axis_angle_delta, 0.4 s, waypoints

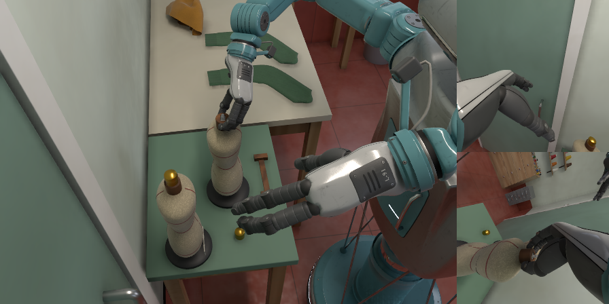R 495 -166 291, 51 13 -85, -7 99 12, 28, tips 15 25 124, 24 67 126, 7 68 125. L 463 202 558, 59 -46 -67, -74 -64 -21, 96, tips 15 12 123, 21 -106 124, 4 -106 125. Base. Camera 535 466 967, -4 -62 -78, -99 12 -4

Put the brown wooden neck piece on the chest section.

right position: 0.0 0.0 0.0; gripper: 4.0; thumb: 0.1 -0.7 0.0; index: 0.0 0.7 0.0; middle: 0.0 0.7 0.0
base: 0.0 0.0 0.0
